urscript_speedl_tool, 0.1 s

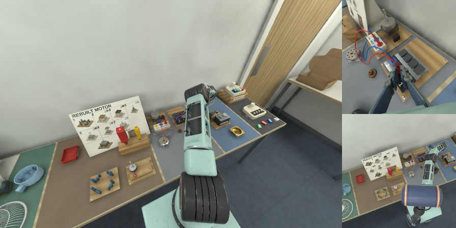R 110 693 697, -60 80 0, 1 1 100, 10. Base. Camera 758, 0 70 72, 100 0 0

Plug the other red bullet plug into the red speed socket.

speedl(in_tool([0.000, 0.000, 0.000, 0.00, 0.00, 0.00]), a=5)
rq_move(213)
set_base([0.000, 0.000, 0.00])
